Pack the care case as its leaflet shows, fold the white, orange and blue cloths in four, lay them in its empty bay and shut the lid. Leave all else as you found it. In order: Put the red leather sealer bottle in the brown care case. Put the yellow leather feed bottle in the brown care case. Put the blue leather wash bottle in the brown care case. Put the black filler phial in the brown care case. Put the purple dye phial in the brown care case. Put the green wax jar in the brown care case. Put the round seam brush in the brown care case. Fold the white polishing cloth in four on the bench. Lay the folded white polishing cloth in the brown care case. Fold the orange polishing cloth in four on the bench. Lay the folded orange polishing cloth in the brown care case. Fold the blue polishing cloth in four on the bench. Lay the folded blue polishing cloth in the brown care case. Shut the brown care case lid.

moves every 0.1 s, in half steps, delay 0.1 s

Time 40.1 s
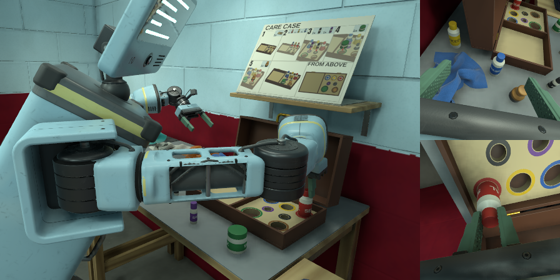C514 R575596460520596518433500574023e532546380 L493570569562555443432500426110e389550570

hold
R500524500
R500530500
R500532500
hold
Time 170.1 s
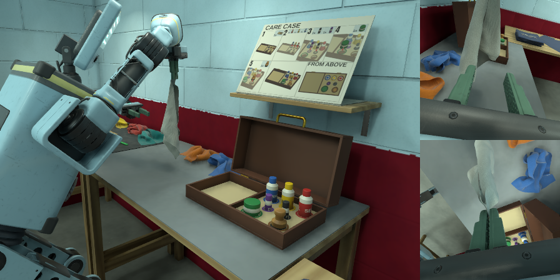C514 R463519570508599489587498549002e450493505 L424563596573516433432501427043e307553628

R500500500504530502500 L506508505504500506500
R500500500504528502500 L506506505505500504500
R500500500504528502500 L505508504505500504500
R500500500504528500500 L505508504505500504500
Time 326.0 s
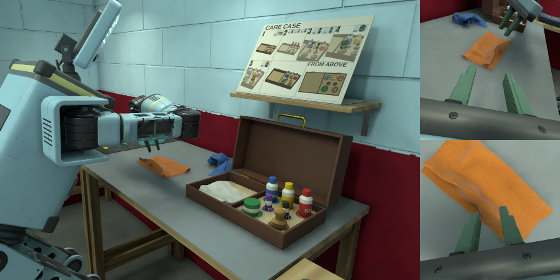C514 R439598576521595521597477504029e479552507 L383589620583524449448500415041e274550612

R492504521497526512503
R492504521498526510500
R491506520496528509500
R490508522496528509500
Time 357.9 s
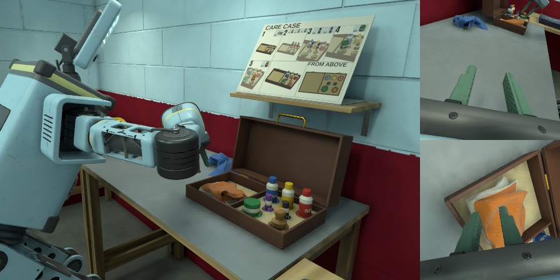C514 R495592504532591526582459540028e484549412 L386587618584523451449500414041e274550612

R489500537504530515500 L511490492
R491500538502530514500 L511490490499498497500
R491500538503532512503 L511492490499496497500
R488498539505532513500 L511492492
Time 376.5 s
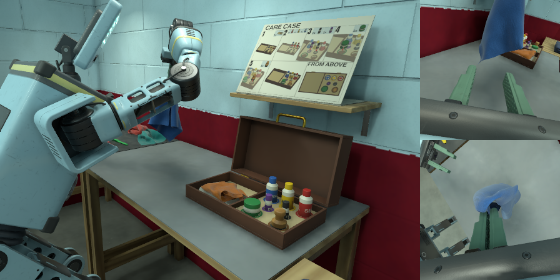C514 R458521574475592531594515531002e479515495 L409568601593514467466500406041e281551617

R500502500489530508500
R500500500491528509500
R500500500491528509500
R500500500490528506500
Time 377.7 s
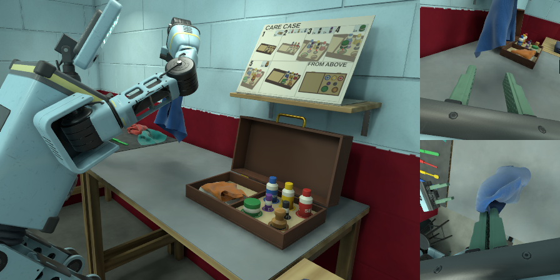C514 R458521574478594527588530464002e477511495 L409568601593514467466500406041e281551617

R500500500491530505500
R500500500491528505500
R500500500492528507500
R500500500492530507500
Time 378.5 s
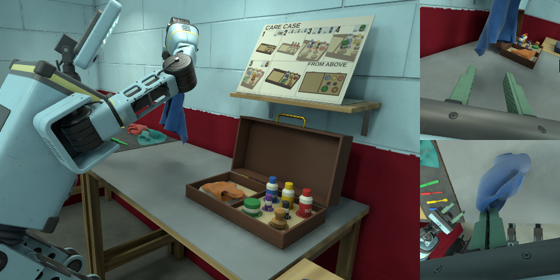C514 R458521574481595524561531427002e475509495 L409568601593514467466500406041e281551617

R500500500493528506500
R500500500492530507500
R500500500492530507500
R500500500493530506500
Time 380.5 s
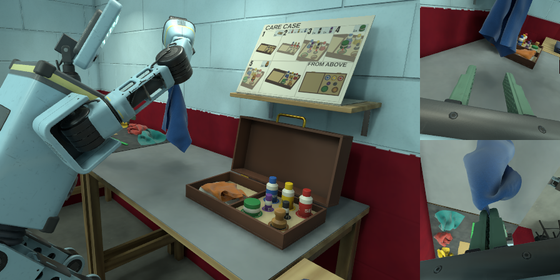C514 R458521574485597518465512407002e471503496 L409568601593514467466500406041e281550617

hold
R498500499
hold
R500500500
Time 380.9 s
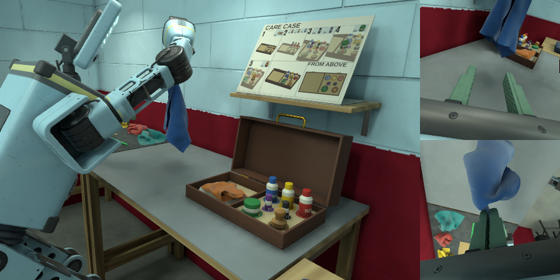C514 R457521574485597518466512407002e471503496 L409568601593514467466500406041e281550617

hold
hold
hold
hold
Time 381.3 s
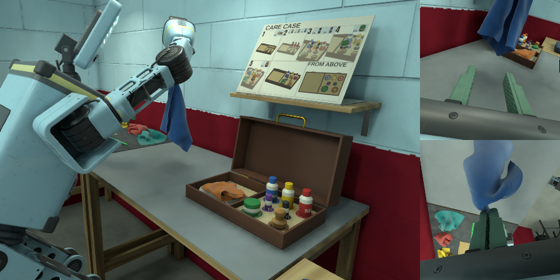C514 R458521574485597518466512407002e471503496 L409568601593514467466500406041e281550617

hold
hold
hold
hold
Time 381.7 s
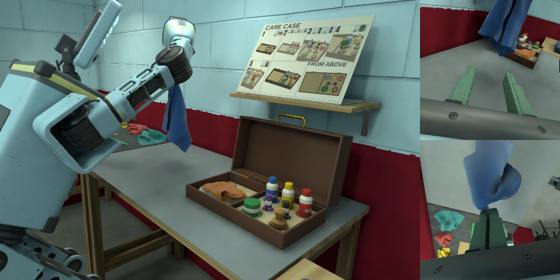C514 R458521574485597518466512407002e471503496 L409568601593514467466500406041e281550617

hold
hold
hold
hold
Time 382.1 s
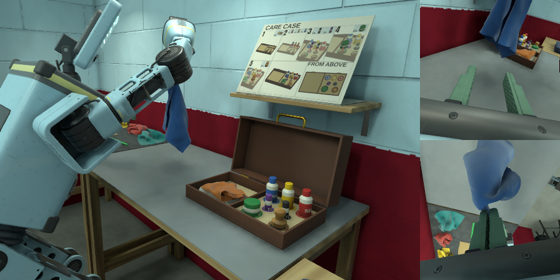C514 R458521574485597518466512407002e471503496 L409568601593514467466500406041e281550617

hold
hold
hold
hold
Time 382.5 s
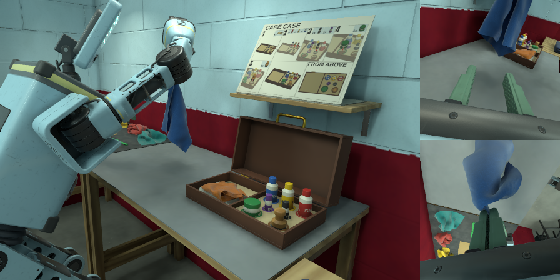C514 R458521574485597518466512407002e471503496 L409568601593514467466500406041e281550617

hold
hold
hold
hold
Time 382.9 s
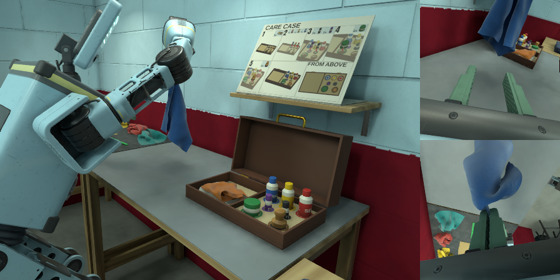C514 R458521574485597518466512407002e471503496 L409568601593514467466500406041e281550617

hold
hold
hold
hold
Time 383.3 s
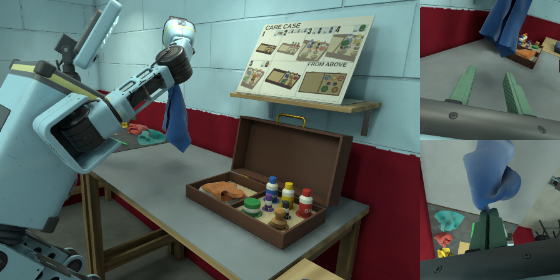C514 R458521574485597518466512407002e471503496 L409568601593514467466500406041e281550617

hold
hold
hold
hold
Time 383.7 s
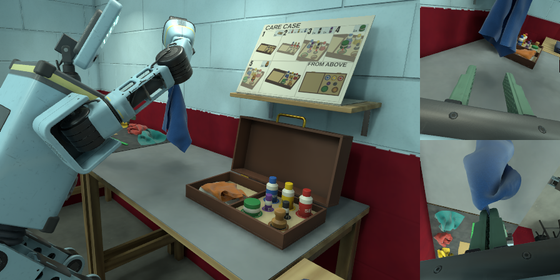C514 R458521574485597518466512407002e471503496 L409568601593514467466500406041e281550617

hold
hold
hold
hold
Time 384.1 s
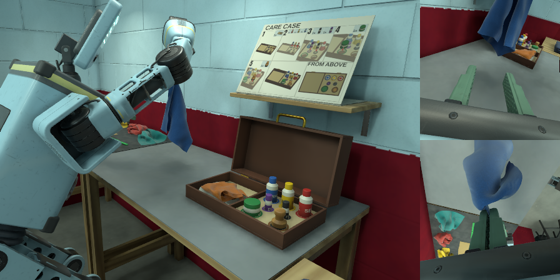C514 R458521574485597518466512407002e471503496 L409568601593514467466500406041e281550617

hold
hold
hold
hold
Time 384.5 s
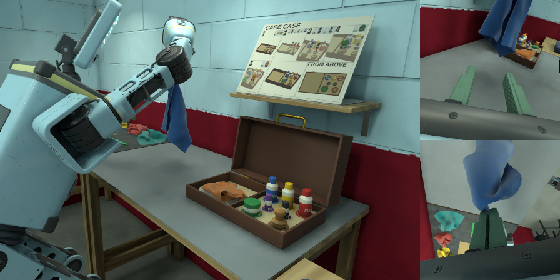C514 R458521574485597518466512407002e471503496 L409568601593514467466500406041e281550617

hold
hold
hold
hold
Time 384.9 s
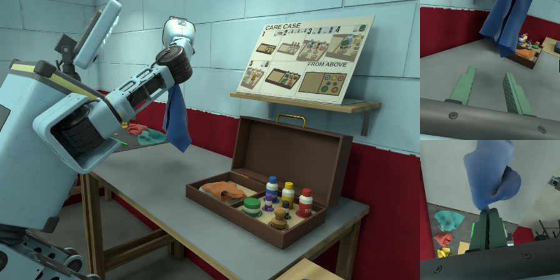C514 R458521574485597518466512407002e471503496 L409568601593514467466500406041e281550617

hold
hold
hold
hold
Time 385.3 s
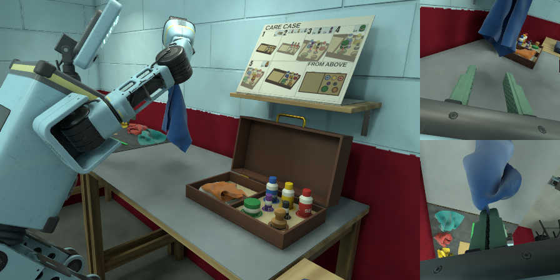C514 R458521574485597518466512407002e471503496 L409568601593514467466500406041e281550617

hold
hold
hold
hold
hold
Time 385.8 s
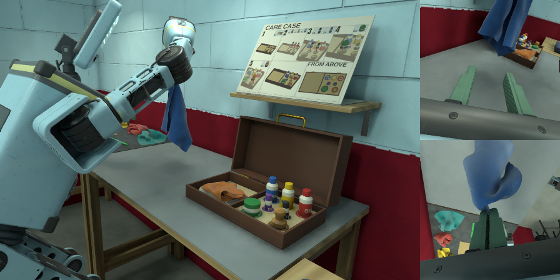C514 R458521574485597518466512407002e471503496 L409568601593514467466500406041e281550617

hold
hold
hold
hold
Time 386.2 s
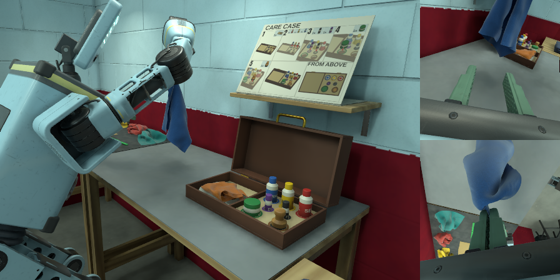C514 R458521574485597518466512407002e471503496 L409568601593514467466500406041e281550617

hold
hold
R500500500500502500500
R500500500500504500500
R500500500499508502500
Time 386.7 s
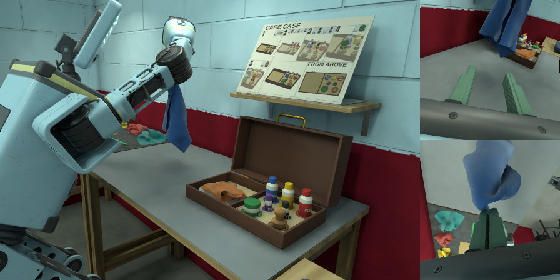C514 R457521574485597518464512407002e471503496 L409568601593514467466500406041e281550617

R500500500498512504500
R500500500498514504500
R500500500499514502500
R500500500497512501500
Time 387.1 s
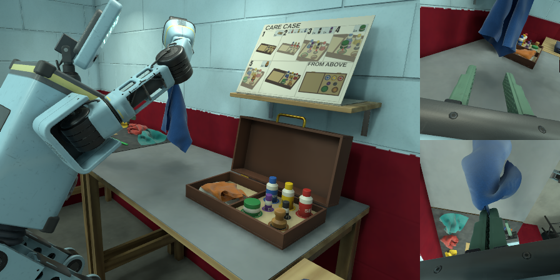C514 R457521574485597519456510411002e471503495 L409568601593514467466500406041e281550617

R500498500496512503500
R500500500498514504500
R500500500498514504500
R501500498496512503500
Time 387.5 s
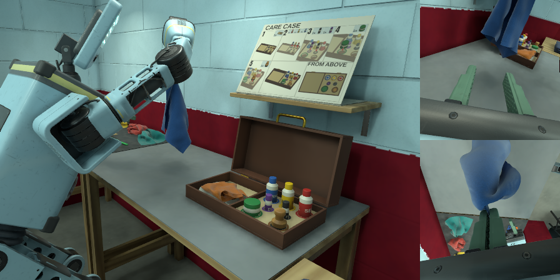C514 R457521574484597518447507416002e471502495 L409568601593514467466500406041e281550617

R500500500497512501500
R500500500499514502500
R500500500498514504500
R500500500496512503500
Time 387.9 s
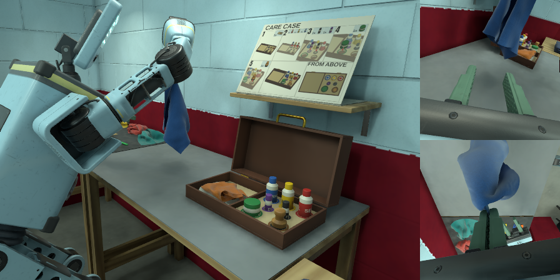C514 R458521574484597518439505421002e471502495 L409568601593514467466500406041e281550617

R500500500496512503500
R500498500498514504500
R500498500499514502500
R500500500497512501500
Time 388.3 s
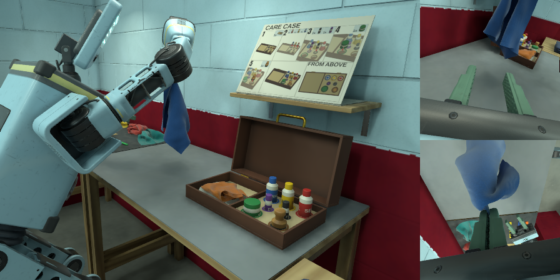C514 R457521574484597518432503427002e471502495 L409568601593514467466500406041e281550617

R500500500496512503500
R500500500498514504500
R500500500499514502500
R500500500499514502500
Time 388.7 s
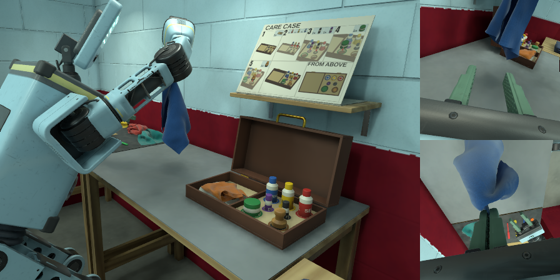C514 R457521574485597518425500434002e471501494 L409568601593514467466500406041e281550617

R500500500496512503500
R500500500496512503500
R500500500498512504500
R500500500499510502500
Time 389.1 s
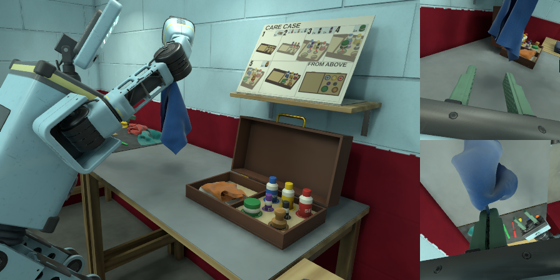C514 R457521574484597518419498441002e470501494 L409568601593514467466500406041e281550617

hold
R500500500500502500500
hold
R500500500
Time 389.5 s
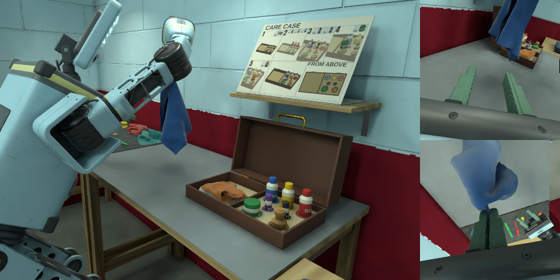C514 R458521574485597518418498443002e470501494 L409568601593514467466500406041e281550617

hold
hold
hold
R500500500501492498500
R500500500502482496500
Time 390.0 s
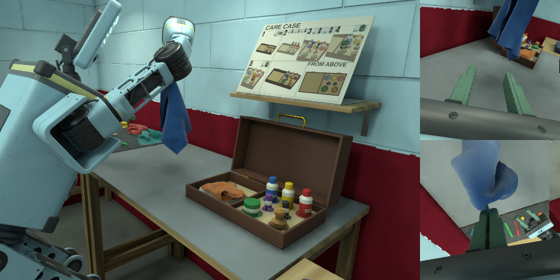C514 R458521574485597518419498441002e470501494 L409568601593514467466500406041e281550617

R500500500505466494500
R500500500509450491500
R500500500510442489500
R500500500510440487500
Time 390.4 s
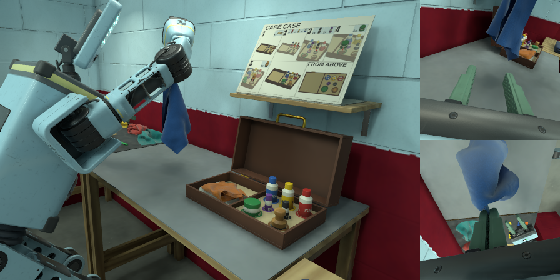C514 R458521574484597518443506418002e471502495 L409568601593514467466500406041e281550617

R500500500510440487500
R500500500510438487500
R500500500510438487500
R500500500510438487500
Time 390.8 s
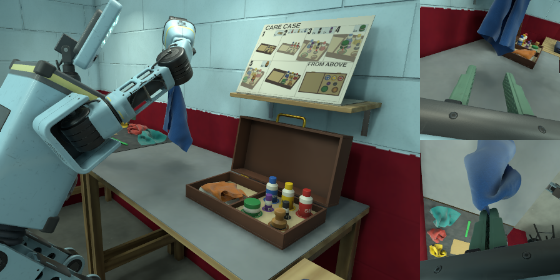C514 R457521574485597519486516402002e472504496 L409568601593514467466500406041e281550617

R500500500510438487500
R500500500510438487500
R500500500510438487500
R500500500510438489500
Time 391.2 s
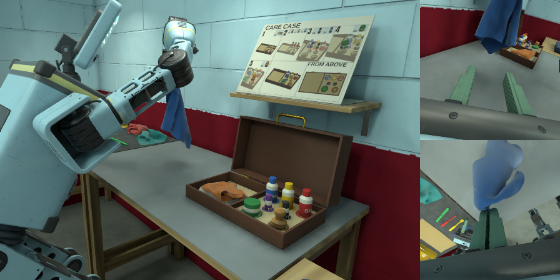C514 R457521574485597519532523408002e473506497 L409568601593514467466500406041e281550617

R500500500509438486500
R500500500510438487500
R500500500510438487500
R500500500510438487500
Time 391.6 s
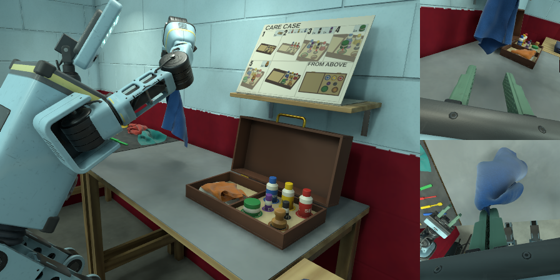C514 R458521574485597519572524435002e473508498 L409568601593514467466500406041e281550617

R500500500510438489500e500500500
R500500500510438489500
R500500500510438487500
R500500500510438487500
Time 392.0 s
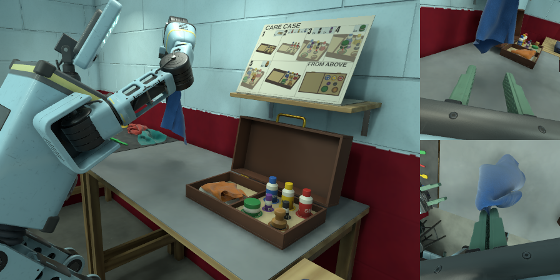C514 R457521574485597519595520475002e473508498 L409568601593514467466500406041e281550617

R500500500510438487500e500498500
R500500500510438487500
R500500500510440487500e499496497
R500500500510438487500
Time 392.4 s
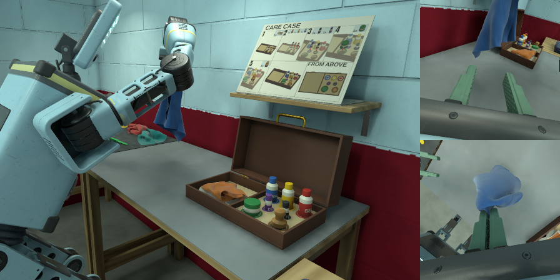C514 R457521574485597519597511522002e473508498 L409568601593514467466500406041e281550617

R500498500510438487500
R500500500510438489500
R500500500510438489500e500494496
R500500500510438487500
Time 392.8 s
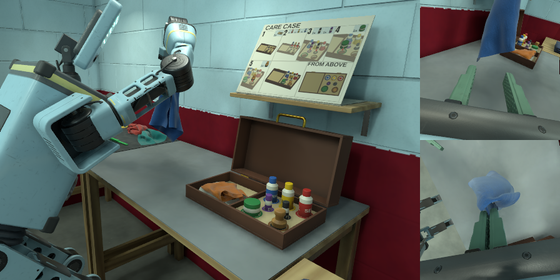C514 R457521574484597519577501563002e473509499 L409568601593514467466500406041e281550617

R500498500510438487500
R500502500510438487500
R500500500510438487500
R500500500510438489500e497494496
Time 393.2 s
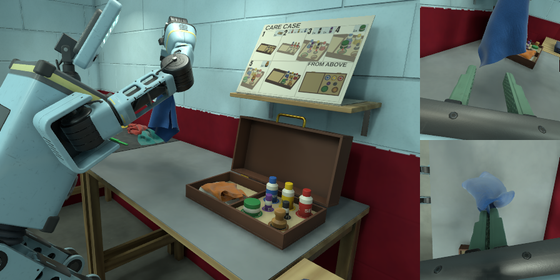C514 R458521574484597519541489591002e473509499 L409568601593514467466500406041e281550617

R500500500510438489500
R500498500510438487500e498496499
R500500500510438487500
R500500500510438487500
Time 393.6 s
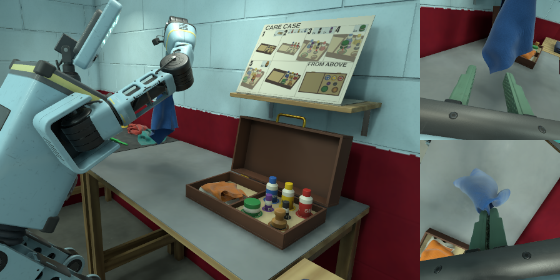C514 R457521574484597519494480598002e473508499 L409568601593514467466500406041e281550617

R500500500510438487500
R500500500510438487500e499496497
R500500500510440489500e497488492
R500498500510444489500
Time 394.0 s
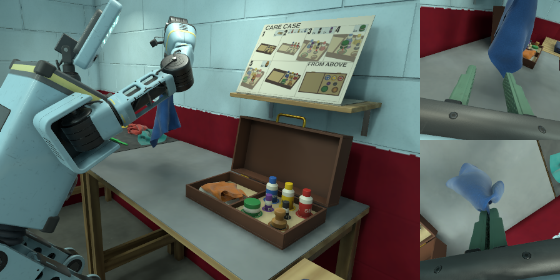C514 R458521574484597519450476583002e473508498 L409568601593514467466500406041e281550617

R500500500506458492500
R500502500504474495500
R500500500501488498500
R500500500501496498500
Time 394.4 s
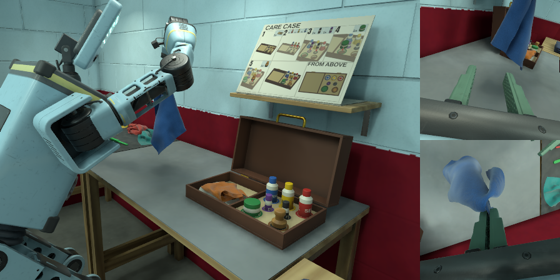C514 R458521574484597518432476570002e473509499 L409568601593514467466500406041e281550617

hold
R500500500
hold
hold
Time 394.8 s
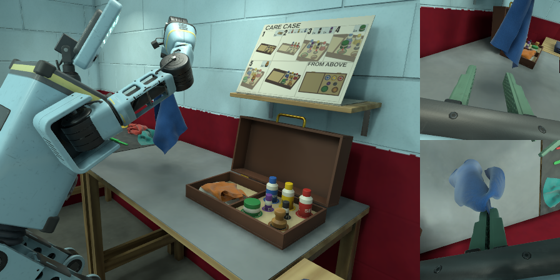C514 R457521574484597518432476569002e473508499 L409568601593514467466500406041e281550617

hold
hold
hold
hold
